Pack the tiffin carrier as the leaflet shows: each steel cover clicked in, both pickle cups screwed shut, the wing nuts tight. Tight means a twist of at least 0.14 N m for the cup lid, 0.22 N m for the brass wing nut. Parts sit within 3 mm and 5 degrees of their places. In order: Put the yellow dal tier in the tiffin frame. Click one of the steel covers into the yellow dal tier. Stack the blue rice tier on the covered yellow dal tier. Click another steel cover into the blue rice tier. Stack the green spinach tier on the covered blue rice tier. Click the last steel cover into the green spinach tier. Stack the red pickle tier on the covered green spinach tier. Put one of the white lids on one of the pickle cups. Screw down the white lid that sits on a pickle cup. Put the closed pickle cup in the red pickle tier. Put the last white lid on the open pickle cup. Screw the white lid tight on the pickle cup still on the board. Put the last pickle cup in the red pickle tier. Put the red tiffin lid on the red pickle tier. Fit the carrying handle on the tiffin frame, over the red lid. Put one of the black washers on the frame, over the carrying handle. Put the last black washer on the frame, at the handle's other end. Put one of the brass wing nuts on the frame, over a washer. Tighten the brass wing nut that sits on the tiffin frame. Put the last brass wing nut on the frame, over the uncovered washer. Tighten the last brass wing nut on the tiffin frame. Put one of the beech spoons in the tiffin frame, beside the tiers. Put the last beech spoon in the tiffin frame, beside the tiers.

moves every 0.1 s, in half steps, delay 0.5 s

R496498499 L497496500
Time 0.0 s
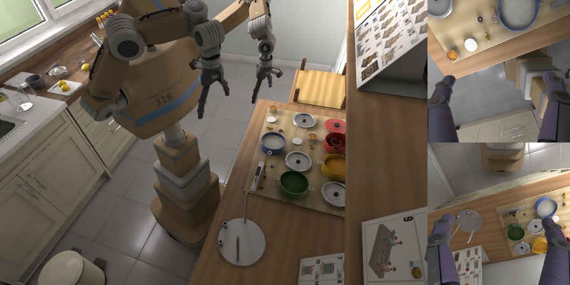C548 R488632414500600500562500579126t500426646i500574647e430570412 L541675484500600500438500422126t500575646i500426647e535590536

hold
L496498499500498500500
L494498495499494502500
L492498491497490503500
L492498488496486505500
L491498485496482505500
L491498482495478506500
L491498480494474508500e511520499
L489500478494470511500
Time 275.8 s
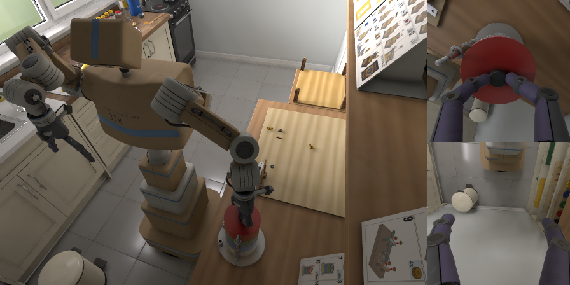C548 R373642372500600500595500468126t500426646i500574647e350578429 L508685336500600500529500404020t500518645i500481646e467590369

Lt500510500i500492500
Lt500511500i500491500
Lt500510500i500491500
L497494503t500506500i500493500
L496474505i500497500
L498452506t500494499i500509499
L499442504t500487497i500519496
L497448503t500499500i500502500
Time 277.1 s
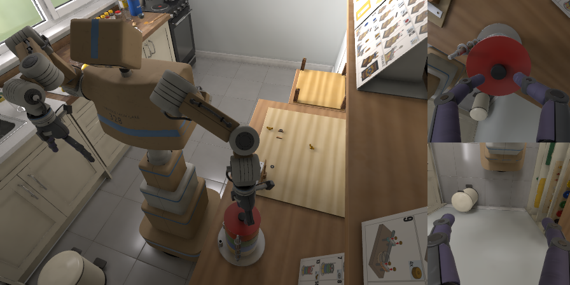C548 R373642372500600500595500468126t500426646i500574647e350578429 L508677336500600500529500404035t500527645i500475645e467586372

L507494524499492502500t500496500i500504500
L511492543499484502500t500496500i500504500
L518488564497474503500t500496500i500504500
L525486577499468504500t500497499i500505499
L527490581500466503500t500497500i500503500
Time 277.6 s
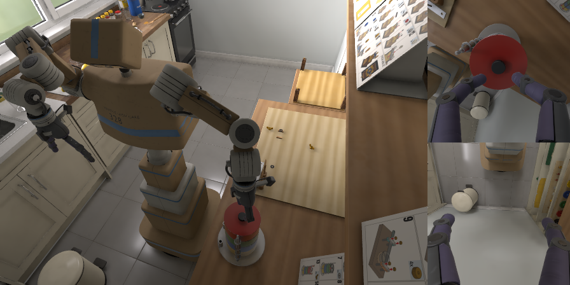C548 R373642372500600500595500468126t500426646i500574647e350578429 L508673336500600500529500404038t500528646i500473646e467585374

L525498583500464503500t500496499i500507498e509484520
L524508581499464502500t500501501i500499501e514486517
L524516581499464502500t500496499i500507498
L525522580499466502500t500501501i500498501
L525524580499466502500i500498501
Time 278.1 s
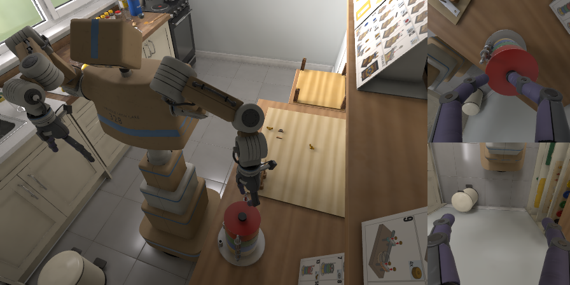C548 R373642372500600500595500468126t500426646i500574647e350578429 L512672348498600498545500411027t500522646i500479646e467581378

L525524580499464502500
L525524580499464502500
L524524581499464502500
L523524579499466502500e557498518
L525524577497466500500
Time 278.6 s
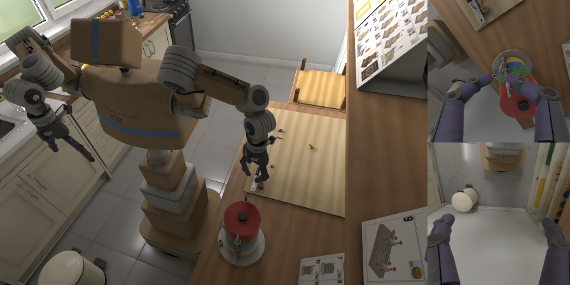C548 R373642372500600500595500468126t500426646i500574647e350578428 L519675369496600495571499430018t500518645i500484645e471578382

L525524580497466500500e568510515
L525524580497466500500e570520506
L523524579497464500500e576528505
L523524579497464500500e580536506
L522528577497466500500e585548507
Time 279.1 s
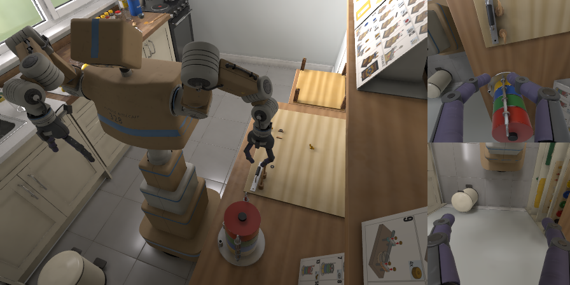C548 R373642372500600500595500468126t500426646i500574647e350578428 L526682389496600492590500457023t500520646i500480647e485577385

L518546569498470499500e593568506
L513566557498476499500e601592506
L506584533497486497500e593604504
L499592514496496499500e576604502
L493578505496500499500e553588505
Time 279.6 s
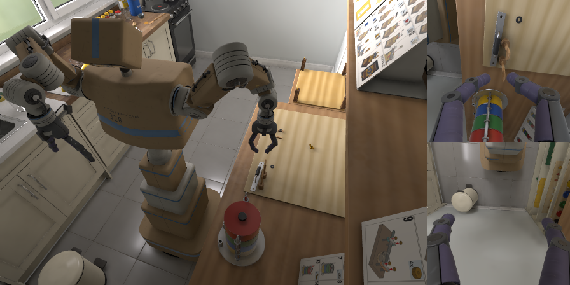C548 R373642372500600500595500468126t500426646i500574647e350578428 L533689409498599487599500488023t500520646i500480647e505582389

L493554502
L494526501497500497500
L497508500
hold
hold
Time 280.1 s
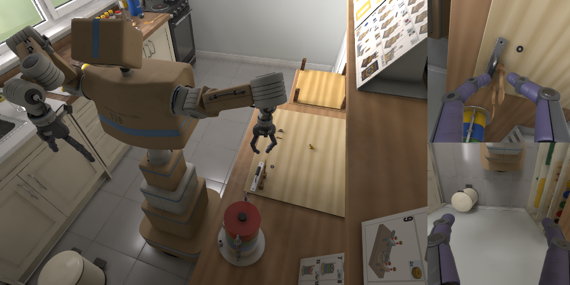C548 R373642372500600500595500468126t500426646i500574647e350578428 L536708421500599485600500505024t500520646i500480647e529606391

hold
hold
L497516497
L497538495
L495546493
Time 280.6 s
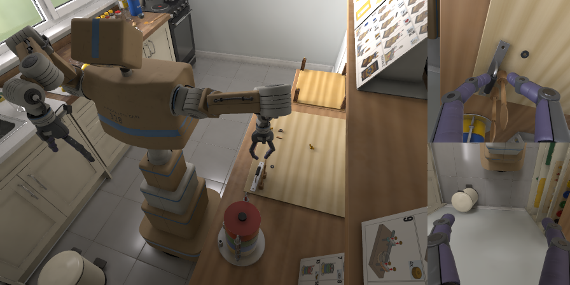C548 R373642372500600500595500468126t500426646i500574647e350578428 L536716421501598483600500505024t500520646i500480647e534613393

L496542492500498500500
L495532493
L494522495
L496510499
hold
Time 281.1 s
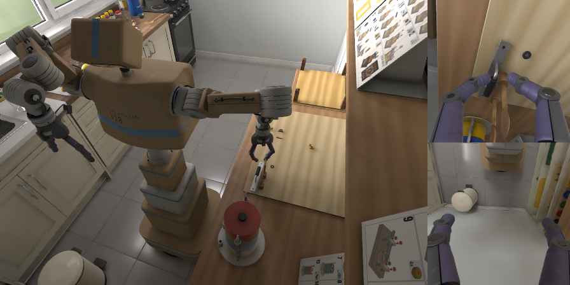C548 R373642372500600500595500468126t500426646i500574647e350578428 L536720420501598483600500505024t500520646i500480647e535616393

L499498502
Lt500495500i500505500
hold
Lt500495500i500505500
Lt500495500i500505500
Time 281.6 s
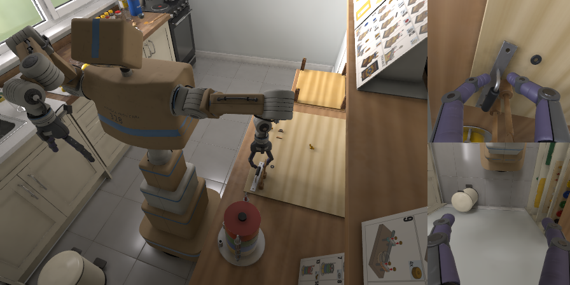C548 R373642372500600500595500468126t500426646i500574647e350578428 L535729418501598483600500506024t500520646i500480647e537620395

Lt500495500i500505500
Lt500495500i500505500
Lt500495500i500505500
Lt500495500i500505500
Lt500495500i500501500
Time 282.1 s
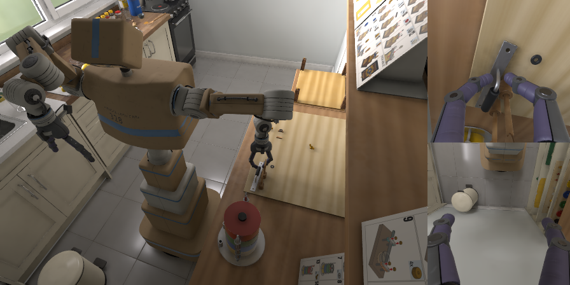C548 R373642372500600500595500468126t500426646i500574647e350578428 L535729417501598483600500506015t500516646i500484647e537620395

Lt500497498i500506497
Lt500494497i500511495
Lt500492495i500515493
hold
Lt500491496
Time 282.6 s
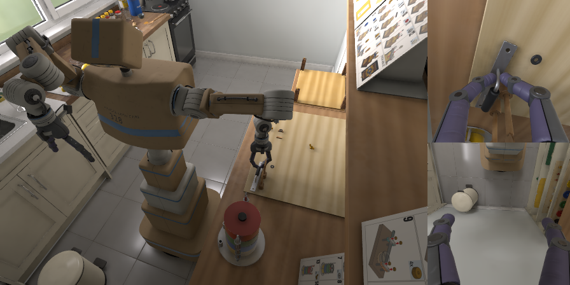C548 R373642372500600500595500468126t500426646i500574647e350578428 L535729417501598483600500506003t500509647i500489648e537620395

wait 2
L502496520
L506496536
L510496544
L509496546
L507496542
L505496535t500494497i500510496
L502498523t500498499i500504499
